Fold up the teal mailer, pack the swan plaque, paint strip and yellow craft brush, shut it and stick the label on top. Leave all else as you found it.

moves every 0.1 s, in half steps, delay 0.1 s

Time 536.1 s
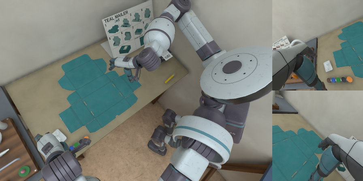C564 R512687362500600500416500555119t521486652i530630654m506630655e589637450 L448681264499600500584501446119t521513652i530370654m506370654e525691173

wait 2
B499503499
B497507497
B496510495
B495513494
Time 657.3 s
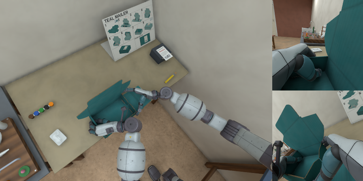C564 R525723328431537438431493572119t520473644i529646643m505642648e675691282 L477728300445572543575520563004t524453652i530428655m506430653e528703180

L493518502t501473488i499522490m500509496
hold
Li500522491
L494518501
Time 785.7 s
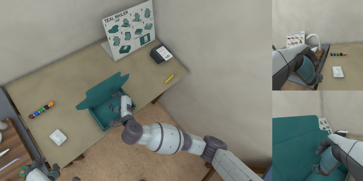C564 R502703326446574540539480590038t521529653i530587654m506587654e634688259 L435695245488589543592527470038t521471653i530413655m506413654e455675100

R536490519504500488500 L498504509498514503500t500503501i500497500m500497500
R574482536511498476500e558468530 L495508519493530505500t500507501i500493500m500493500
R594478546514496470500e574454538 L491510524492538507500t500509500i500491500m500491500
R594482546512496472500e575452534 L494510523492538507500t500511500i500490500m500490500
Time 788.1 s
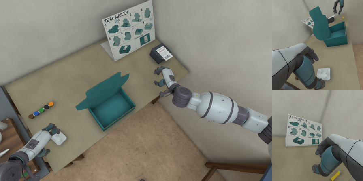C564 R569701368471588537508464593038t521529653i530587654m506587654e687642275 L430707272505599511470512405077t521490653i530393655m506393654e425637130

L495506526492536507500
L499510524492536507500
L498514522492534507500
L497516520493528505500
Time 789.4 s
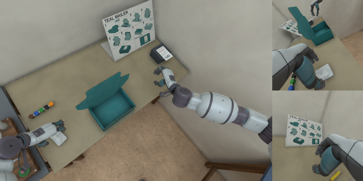C564 R569701368471588537508464593038t521529653i530587654m506587654e687642275 L429716279501600500436501423077t521490653i530393655m506393654e429640153

R497500500
hold
hold
hold
L505522507
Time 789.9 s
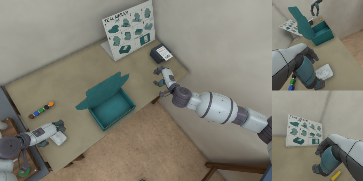C564 R569701368471588537508464593038t521529653i530587654m506587654e687642275 L428716279501600501436501423077t521490653i530393655m506393654e429640153

L507544513
L507554511
L501542506
L500532500
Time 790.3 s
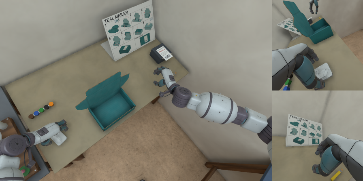C564 R569701368471588537508464593038t521529653i530587654m506587654e687642275 L430725281501600500436501423077t521490653i530393655m506393654e432644157

L500524497
R501500498 L501514498
hold
hold
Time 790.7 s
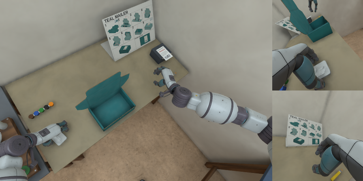C564 R569701368471588537508464593038t521529653i530587654m506587654e687642275 L429729281501600501436501423077t521490653i530393655m506393654e434646158

hold
hold
L498502499
L500504500
hold
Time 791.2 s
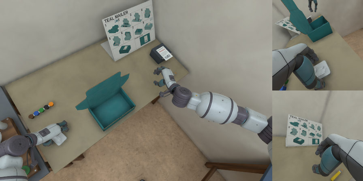C564 R569701368471588537508464593038t521529653i530587654m506587654e687642275 L429729281501600501436501423077t521490653i530393655m506393654e434647158

L500504500
Lt501500500
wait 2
Lt501500500
hold
Lm500499500
Lt501498500i500501500m500501500
Lt501495500i500505500m500505500
hold
Lt500495500i500505500m500505500
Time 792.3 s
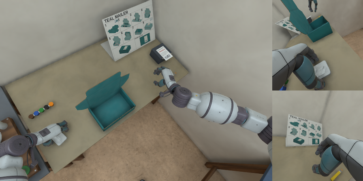C564 R569701368471588537508464593038t521529653i530587654m506587654e687642275 L429729281501600501436501423073t521489653i530396655m506396654e434647158

Lt500495500i500505500m500505500
Lt500495500i500505500m500505500
Lt500495500i500505500m500505500
Lt500495500i500505500m500505500
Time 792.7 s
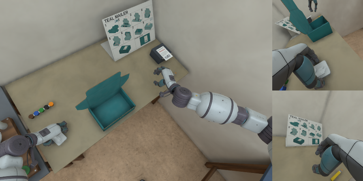C564 R569701368471588537508464593038t521529653i530587654m506587654e687642275 L429729281500600500436501423064t521486653i530402655m506402654e434647158

Lt500495500i500505500m500505500
Lt500495500i500505500m500505500
Lt500495500i500505500m500504500
Lt500501500i500506500m500499500
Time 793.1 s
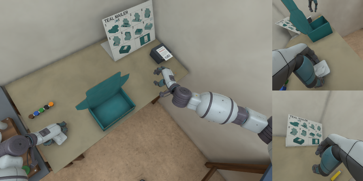C564 R569701368471588537508464593038t521529653i530587654m506587654e687642275 L430729281501600501436501423056t521483653i530407655m506407654e434647158

Lt500499500i500501500m500501500
Lt500494500i500503500
Lt501490499i500504499m500503499
Lt501489499i500506499m500503499
hold
Lt500489499i500507499m500504499
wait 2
L500496500
L500488500500502500500
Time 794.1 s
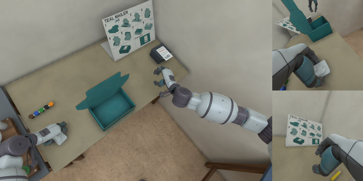C564 R569701368471588537508464593038t521529653i530587654m506587654e687642275 L430729281501600501436501423054t521482653i530408655m506407654e434647158

L500476500
L500466500
L500458500
L500454500
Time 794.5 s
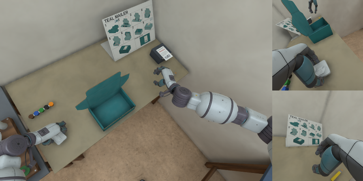C564 R569701368471588537508464593038t521529653i530587654m506587654e687642275 L430725281501600501436501424054t521482653i530408655m506407654e432645157

L500468500
hold
hold
hold
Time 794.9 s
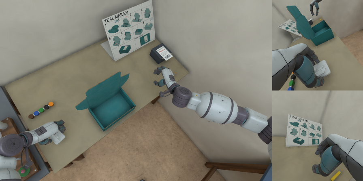C564 R569701368471588537508464593038t521529653i530587654m506587654e687642275 L430718281500600501436501423054t521482653i530408655m506407654e431643155

hold
hold
L539484490502494501500
L578466482504488501500e481486444
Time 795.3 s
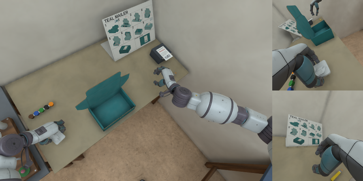C564 R569701368471588537508464593038t521529653i530587654m506587654e687642275 L430718281501600501436501423054t521482653i530408655m506407654e431643156

L597456474506486502500
L597454474506486502500
L600460477504486501500
L598460483504484501500
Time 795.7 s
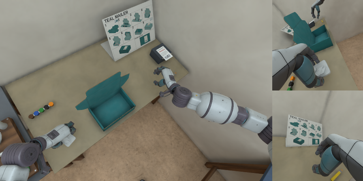C564 R569701368471588537508464593038t521529653i530587654m506587654e687642275 L447710276498600504443502418054t521482653i530408655m506407654e427640144

L596464492504484501500
L598468501507484501500
L599472510507482501500
L599476520509480502500
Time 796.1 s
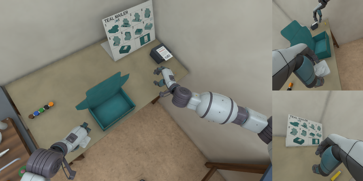C564 R569701368471588537508464593038t521529653i530587654m506587654e687642275 L468703275496600507453505412054t521482653i530408655m506407654e427640140

L592482535508480503500
L581490549508480503500
L567500563508478503500e540546565
L553508575508478503500e545546572
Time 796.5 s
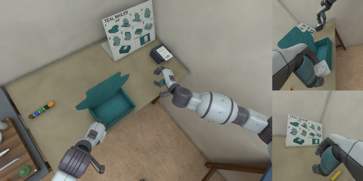C564 R569701368471588537508464593038t521529653i530587654m506587654e687642275 L487699281493599512467509406054t521482653i530408655m506407654e432648148

L539516587506480502500e550544578
L526526592504482501500e555540579
L515532588503484500500e551530574
L506540576498486499500e546522562
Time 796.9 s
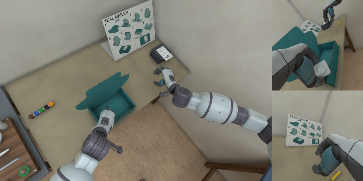C564 R569701368471588537508464593038t521529653i530587654m506587654e687642275 L496703301491599514482512402054t521482653i530408655m506407654e445658168

L496552553494492495500e532514546
L488558534491496493500e524506531
L484562520489500491500e517504521
L489558511489500491500e515506517
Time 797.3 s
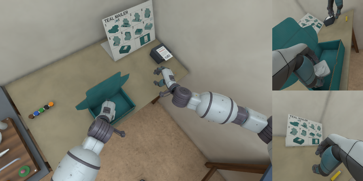C564 R569701368471588537508464593038t521529653i530587654m506587654e687642275 L496712311494599509488508401054t521482653i530408655m506407654e450660175

L493558505491500493500e514510511
L495552503492500494500e514510508
L498542503t502489499m500504500e511508506
L500534500500500497500
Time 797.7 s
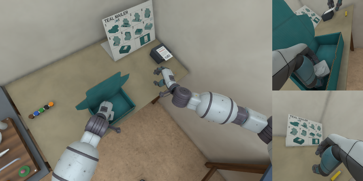C564 R569701368471588537508464593038t521529653i530587654m506587654e687642275 L494724312499600502488501401054t521482653i530408655m506407654e453661178

L501520498
L498504499500500500500
hold
hold
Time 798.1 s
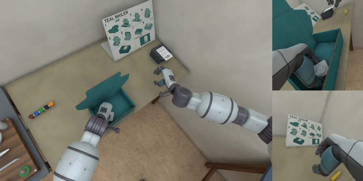C564 R569701368471588537508464593038t521529653i530587654m506587654e687642275 L494728312500600501488501401054t522482653i530408655m506408655e454662178

Lt500492499i500505499m500503499
Lt500497500i500502500m500501500
Lt500501500i500499500m500499500
hold
Li500499500m500499500
Lt500501500i500498500m500498500
Lt500503500i500496500m500496500
Lt500506500i500490500m500490500
Lt500504500i500489500m500490500
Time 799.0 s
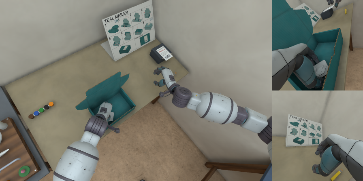C564 R569701368471588537508464593038t521529653i530587654m506587654e687642275 L494728312500600501488501401059t522485653i530406655m506405655e454662178

Lt500501500i500491500m500491500
Lt500498500i500497500
Li500502500
L500498500t499498500i500501500
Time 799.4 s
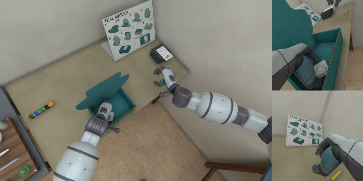C564 R569701368471588537508464593038t521529653i530587654m506587654e687642275 L494728312500600501488501401072t522487653i530395655m506395654e454662178

L500478500t500495500i500502500m500501500
L500454500502500501500t500491500i500504500m500504500
L502430497508500506500t500490500i500505500m500505500
L509422489514500511500t499504500i500501500m500502500
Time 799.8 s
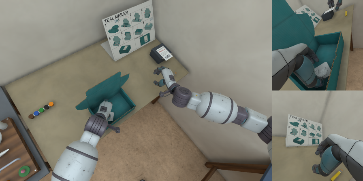C564 R569701368471588537508464593038t521529653i530587654m506587654e687642275 L494722312500600502488502401062t522480653i530399655m506397654e453661178

L513416474519498515500
L510416462517494514500t500507500i500498500e474494459
L483436448512486507500
L449458439507476501500
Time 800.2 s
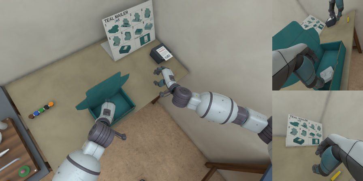C564 R569701368470588537508464593038t521529653i530587654m506587654e687642275 L495703305490598515492515401067t521485653i530399655m506398654e447660168

L424478432504470495500
L414480432504468495500e472500419
L411482429502466494500e474494420
L411482432502466494500e477494423
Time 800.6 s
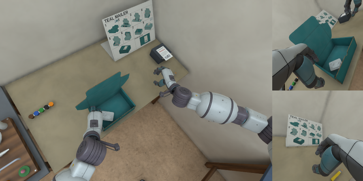C564 R569701368470588537508464593038t521529653i530587654m506587654e687642275 L480698293490598517512518402067t521486653i530398655m506398654e442661155

L409486441502470494500e479490427
L406492448502476494500e479484433
L399496463502484494500e476478440
L396504477502490494500e477474449
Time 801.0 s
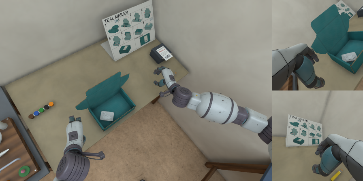C564 R569701368470588537508464593038t521529653i530587654m506587654e687642275 L461695281491598517532519407067t521486653i530398655m506398654e438658139

L394510492503496492500
L393510507503500492500
L397518523499498494500
L405520540498492496500
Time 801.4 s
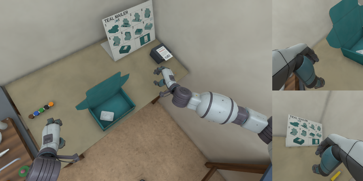C564 R569701368471588537508464593038t521529653i530587654m506587654e687642275 L439698280496598518535518408067t521486653i530398655m506398654e433653131

L414518557495486496500e500494561
L421522568492482497500e507496585
L427522580490480497500e515496604
L429524584488478499500e523494615
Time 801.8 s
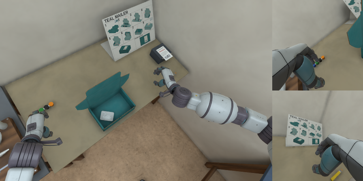C564 R569701368471588537508464593038t521529653i530587654m506587654e687642275 L421702292498599513545513412067t521486653i530398655m506398654e433651143

L429524587488478499500e528488622
L430524585488476499500e535482627
L434526580490478500500
L443528572492480501500
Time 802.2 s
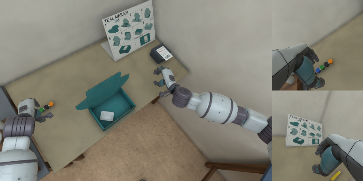C564 R569701368471588537508464593038t521529653i530587654m506587654e687642275 L404708311501600503560502420067t521486653i530398655m506398654e441647175

L463538547493488502500
L483542522498494503500
L495532503
hold
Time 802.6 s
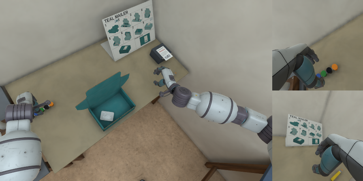C564 R569701368471588537508464593038t521529653i530587654m506587654e687642275 L399715318501600500565499424067t521486653i530398655m506398654e447645187

L500500500500500503500
hold
hold
hold
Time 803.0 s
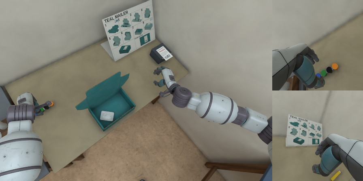C564 R569701368471588537508464593038t521529653i530587654m506587654e687642275 L398716317500600500565500424067t521486653i530398655m506398654e448646188

hold
L500498500
hold
hold
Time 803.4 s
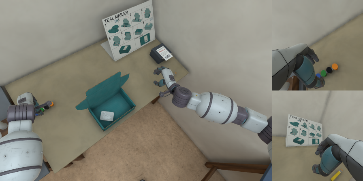C564 R569701368471588537508464593038t521529653i530587654m506587654e687642275 L398715318500600500565500424067t521486653i530398655m506398654e448646188

hold
L499520502500498500500t500498500i500502500m500502500
L498540503t500494500i500505500m500505500
L500552503500498500500t500491500i500508500m500508500
L499544504t500491500i500505500m500506500
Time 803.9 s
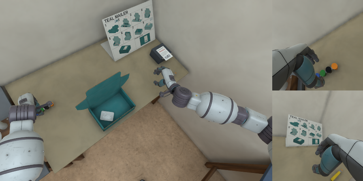C564 R569701368471588537508464593038t521529653i530587654m506587654e687642275 L398719318500600500566500425063t522483653i530401655m506400654e449647189

L500534503t500496500i500505500m500505500
L502526501t500497500i500505500m500505500
Lt500499500i500502500m500501500
L500504500t500495499i500504499m500502499
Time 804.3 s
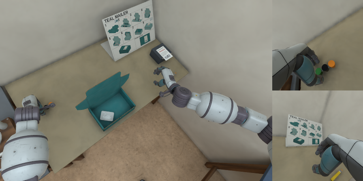C564 R569701368471588537508464593038t521529653i530587654m506587654e687642275 L398727318500600500566500425047t522476654i530408655m506408654e453648192

Lt500499500i500501500m500501500
Lt500498500i500502500
Lt500501500i500499500
hold
Lt500497500i500503500m500503500
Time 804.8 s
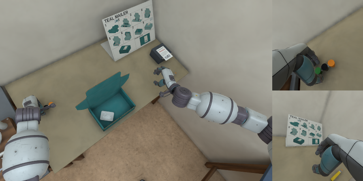C564 R569701368471588537508464593038t521529653i530587654m506587654e687642275 L398728319500600500566500425043t522473653i530411654m506410654e453649193

Lt500496500m500505500
Lt500496500i500504500m500505500
Lt500496500i500504500m500505500
Lt500496500i500504500m500505500
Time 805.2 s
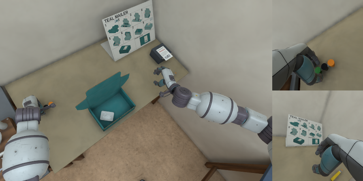C564 R569701368471588537508464593038t521529653i530587654m506587654e687642275 L398728318500600500566500425035t522470653i530414654m506415654e453649192

Lt500496500i500504500m500505500
Lt499496500i500504500m500505500
Lt499496500i500504500m500505500
Lt500496500i500504500m500505500
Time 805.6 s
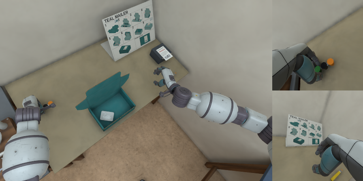C564 R569701368471588537508464593038t521529653i530587654m506587654e687642275 L398728318500600500566500425023t521464653i530420654m506422654e453649192

Lt500496500i500504500m500505500
Lt500501500i500499500m500505500
Lt500499500i500501500m500501500
Lt501491498i500505499m500501499
